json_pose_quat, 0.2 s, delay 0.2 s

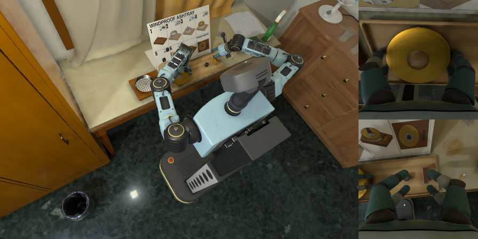R 482 -347 900, 47 -5 -88, -11 -99 0, 36, tips 19 -26 131, 19 26 131, -19 26 131, -19 -26 131. L 497 -93 798, 0 0 -100, 1 -100 0, 112, tips 19 74 127, 19 -74 127, -19 -74 127, -19 73 127. Base. Camera -107 453 1903, 28 -31 -91, -52 -85 13
{"right": {"position": [0.482, -0.347, 0.900], "rotation": [0.014, 0.969, -0.052, 0.241], "gripper": 0.036, "thumb": [0.019, -0.026, 0.131], "index": [0.019, 0.026, 0.131], "middle": [-0.019, 0.026, 0.131], "ring": [-0.019, -0.026, 0.131]}, "left": {"position": [0.497, -0.093, 0.798], "rotation": [0.002, -1.000, -0.005, 0.000], "gripper": 0.112, "thumb": [0.019, 0.074, 0.127], "index": [0.019, -0.074, 0.127], "middle": [-0.019, -0.074, 0.127], "ring": [-0.019, 0.073, 0.127]}, "base": [0.000, 0.000, 0.000]}

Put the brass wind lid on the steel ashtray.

{"right": {"gripper": 0.046, "thumb": [0.019, -0.031, 0.131], "index": [0.019, 0.031, 0.131], "middle": [-0.019, 0.031, 0.131], "ring": [-0.019, -0.031, 0.131]}, "left": {"gripper": 0.104, "thumb": [0.019, 0.061, 0.133], "index": [0.019, -0.061, 0.133], "middle": [-0.019, -0.060, 0.133], "ring": [-0.019, 0.060, 0.133]}, "base": [0.000, 0.000, 0.001]}
